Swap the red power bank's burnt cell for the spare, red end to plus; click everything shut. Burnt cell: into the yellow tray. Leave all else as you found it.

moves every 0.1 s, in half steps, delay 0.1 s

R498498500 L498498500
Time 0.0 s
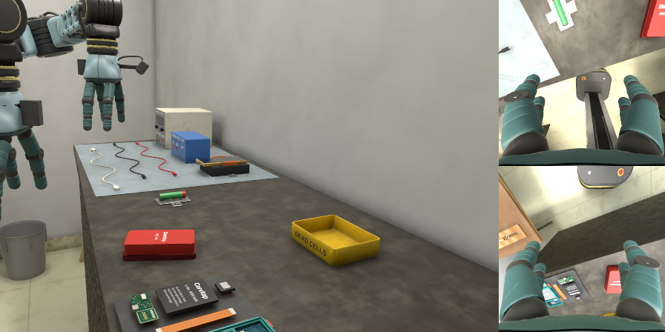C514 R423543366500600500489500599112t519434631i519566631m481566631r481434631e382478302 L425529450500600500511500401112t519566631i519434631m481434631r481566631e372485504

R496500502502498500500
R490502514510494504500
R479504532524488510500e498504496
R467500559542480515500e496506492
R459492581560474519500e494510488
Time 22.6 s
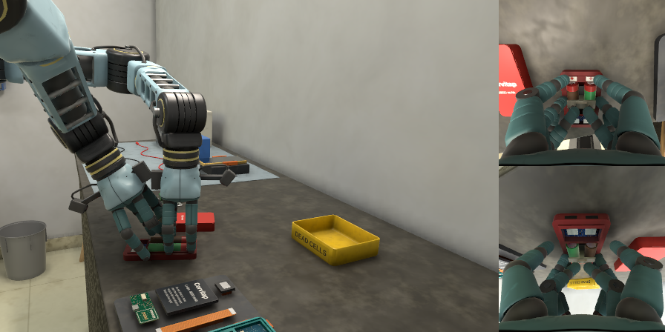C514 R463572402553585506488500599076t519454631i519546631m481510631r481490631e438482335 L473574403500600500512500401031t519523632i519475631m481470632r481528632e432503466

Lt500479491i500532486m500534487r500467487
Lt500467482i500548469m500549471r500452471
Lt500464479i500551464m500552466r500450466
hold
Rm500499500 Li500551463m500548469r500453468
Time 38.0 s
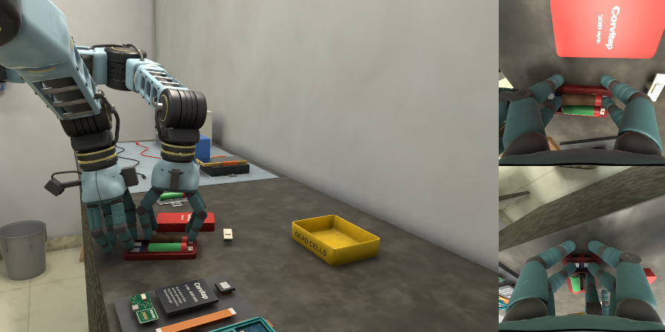C514 R447574400520598503488500599017t519483631i519517631m481517631r481483631e440486330 L467573411491600499599510512049t519533631i519467631m481462631r481539631e429502472

L498500498500500514500m500532492r500464491
L498500498500500512500m500533492r500463490
Lm500533491r500462490
Lm500534491r500461489
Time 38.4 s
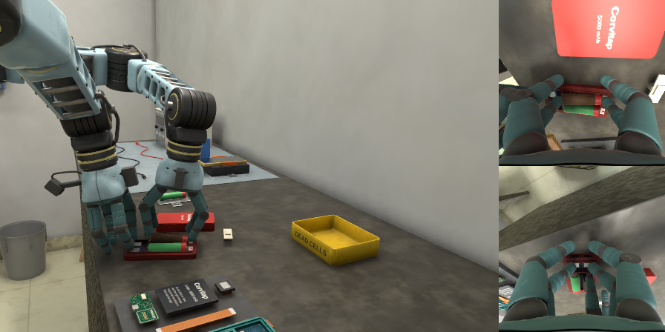C514 R447574400520598503488500599017t519483631i519517631m481517631r481483631e440486330 L468572411485599498598516512049t519533631i519467631m481462631r481539631e430503471

Lm500535491
Lm500536490r500460488
Lr500459487
Lm500513499r500485499
Lm500514499r500484499
hold
Lm500514499r500484499
hold
Lm500513499
Lr500484499
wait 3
L494502498
Rr500496502 L492500498
L490498498r500484499
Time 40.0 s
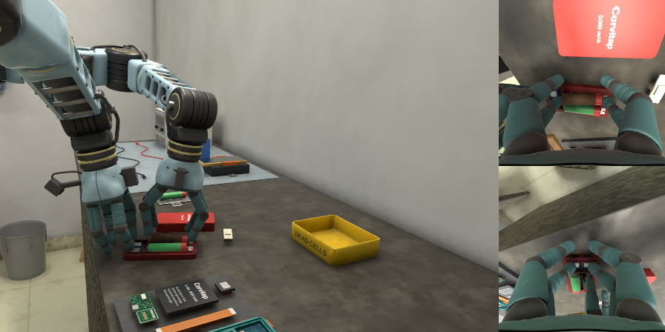C514 R447574400520598503488500599017t519483631i519517631m481517631r481483631e440486330 L467572411484599498598516512049t519533631i519467631m481463632r481540632e430503471

L490498498m500511499
L492496498
L494494498m500509500r500482499
L494492498
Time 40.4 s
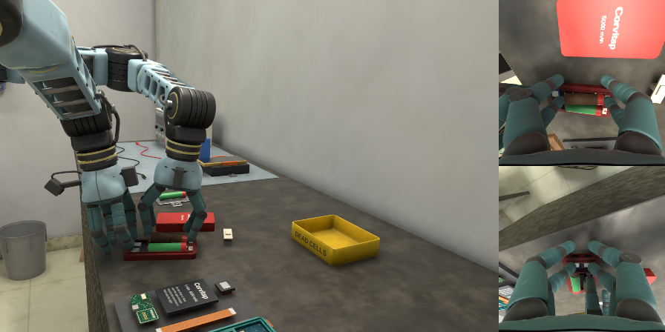C514 R447574400520598503488500599017t519483631i519517631m481517631r481483631e440486330 L467572411484599498598517512049t519533631i519467631m481465632r481542632e430503471

L496492498
L496490498r500482499
L496488498m500509499
L498480498
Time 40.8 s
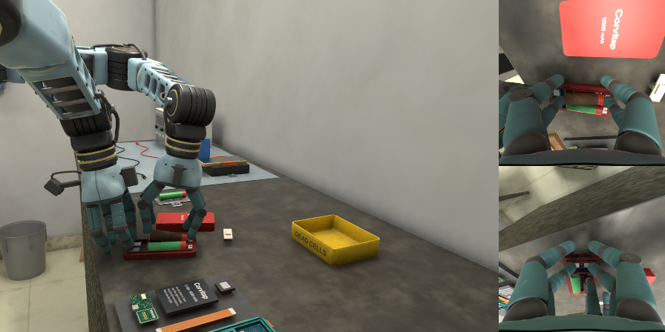C514 R447574400520598503488500599017t519483631i519517631m481517631r481483631e440486330 L467570411483599498598517512049t519533631i519467631m481466633r481543632e430502471

L500472498
Rr500496501 L510460498502502500500
R500508498 L522452498504508498500
R500500498 L542452495514524488500
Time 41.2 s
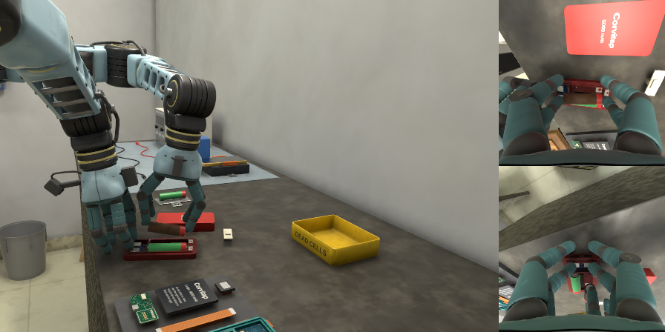C514 R447574400520598503488500599017t519483631i519517631m481517631r481483631e440486330 L467566411483599498598517512049t519533631i519467631m481463633r481540633e430500471

R498490498 L564454493522540478500
R498474498 L586456489531554469500
R496460496m500500499r500499500 L598458486535560467500
R496456478m500499499r500502499e496474476 L596468486537564463500
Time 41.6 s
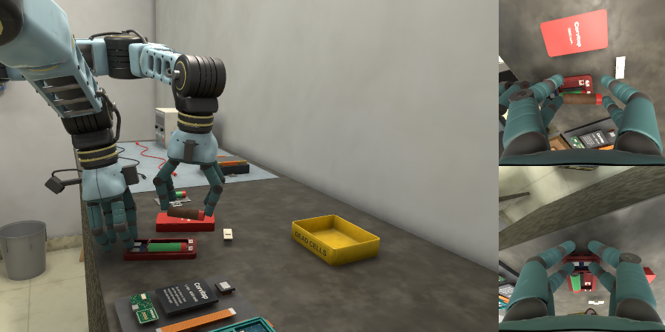C514 R448572400519598503488500599017t519483631i519517631m481518632r481480632e440485330 L478558410494599512600507493050t519533631i519467631m481463633r481539633e433495463

R497460458r500503499e495472454 L590480489537564463500
R501460432500500502500m500499500e491468430 L588492491537566461500
R505458414 L592502490537566463500
R504458410 L594506490537566461500
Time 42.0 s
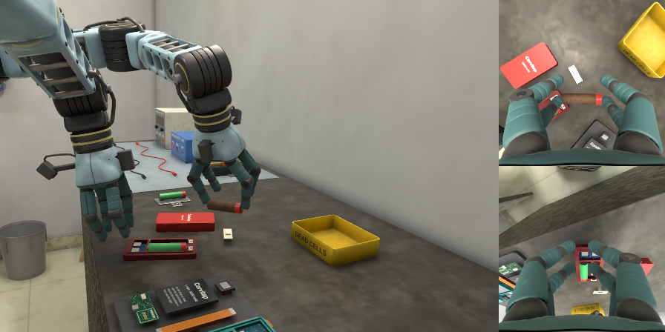C514 R447565394519598503488499599017t519483631i519517631m481517631r481482631e439480322 L495554409523592531589493455050t519533631i519467631m481463633r481539633e436491452

R503462416498500502500r500501500 L596508490535566461500
R501470438 L596508492535566461500
R499480458 L594510494535566463500
R500490480498502502500 L588510497533562465500
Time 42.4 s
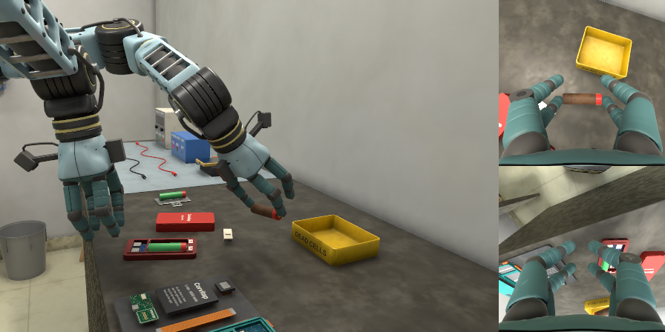C514 R448558379518598503488499599017t519483631i519517631m481517631r481483631e435476307 L513555407555576534562490422050t519533631i519467631m481463633r481539633e436492446

R498496492 L578510497529554470500
L558508497524542476500
L538504497516530484500
hold
